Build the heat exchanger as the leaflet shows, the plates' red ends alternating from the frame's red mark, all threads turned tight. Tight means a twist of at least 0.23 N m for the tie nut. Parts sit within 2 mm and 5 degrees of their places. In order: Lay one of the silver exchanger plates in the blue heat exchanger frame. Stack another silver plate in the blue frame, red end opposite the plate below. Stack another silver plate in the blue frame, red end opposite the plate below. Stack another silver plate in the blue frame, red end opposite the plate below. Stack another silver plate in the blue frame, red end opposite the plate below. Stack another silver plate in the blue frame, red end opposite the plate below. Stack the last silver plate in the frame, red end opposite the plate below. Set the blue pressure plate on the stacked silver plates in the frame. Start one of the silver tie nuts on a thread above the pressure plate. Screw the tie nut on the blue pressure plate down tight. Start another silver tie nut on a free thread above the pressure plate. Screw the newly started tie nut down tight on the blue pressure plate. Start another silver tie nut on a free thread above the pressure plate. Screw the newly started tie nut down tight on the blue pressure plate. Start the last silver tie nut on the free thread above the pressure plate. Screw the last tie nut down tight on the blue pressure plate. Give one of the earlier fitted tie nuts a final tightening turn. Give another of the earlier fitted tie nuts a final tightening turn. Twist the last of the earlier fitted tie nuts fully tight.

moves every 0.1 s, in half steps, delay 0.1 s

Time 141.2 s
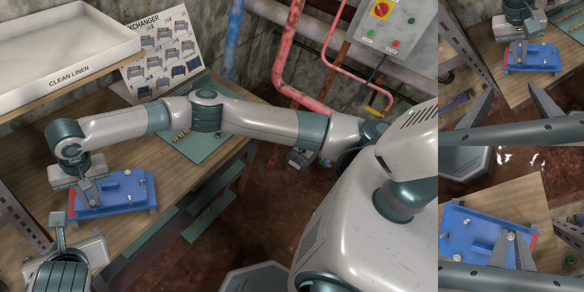C548 R432690358500600499402500479016e508632399 L440662321472577558590500544076e467634201

R504498505502632499500
R504498505502614499500
R505498504502576499500
R505498504502542499500
hold
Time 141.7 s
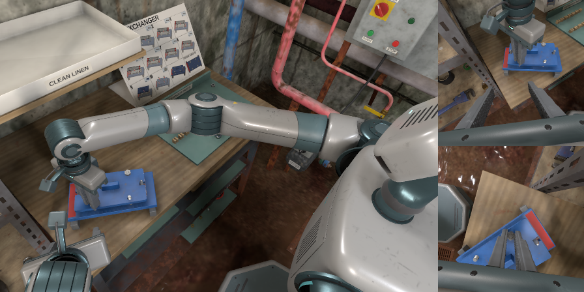C548 R432690358500600499416500555016e508634399 L440662321472577558590500544076e467634201

hold
hold
hold
R504498502500500500500
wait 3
R504498502500500500511
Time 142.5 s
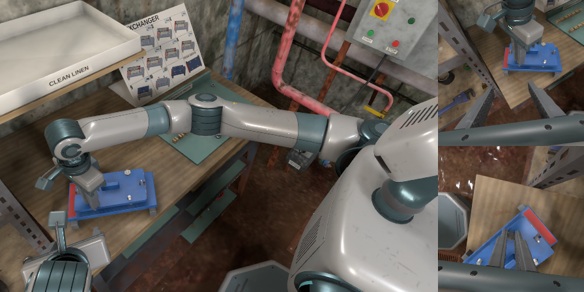C548 R432690358500600499419500558016e508634398 L440662321472577558590500544076e467634201

R505496504
hold
hold
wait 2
R503494500500496500500
R503482500500490500500
